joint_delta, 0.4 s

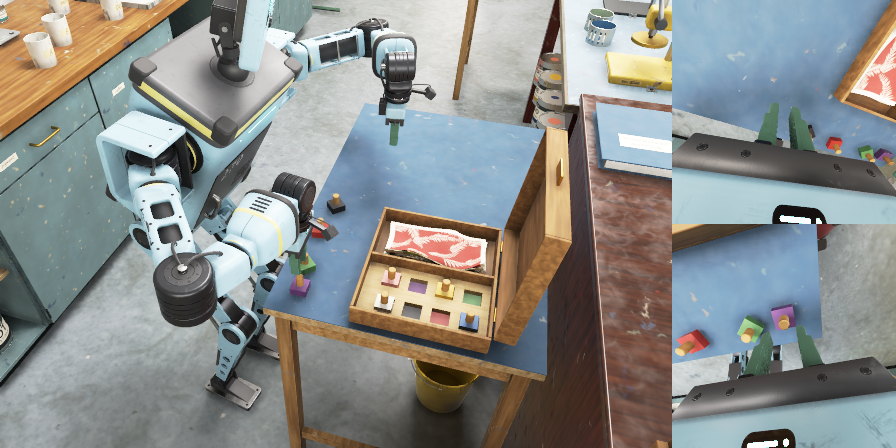R joints 113 49 -90 136 -94 90 -101, 350 -177 96, 0 0 -100, 15 -99 0, 34. L joints 116 62 -77 124 -84 100 -102, 415 278 177, 0 0 -100, 26 -97 0, 16. Torso joints 395. Base. Camera 774 -923 996, -30 68 -67, 91 41 0

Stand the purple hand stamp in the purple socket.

R443495463486421472500500
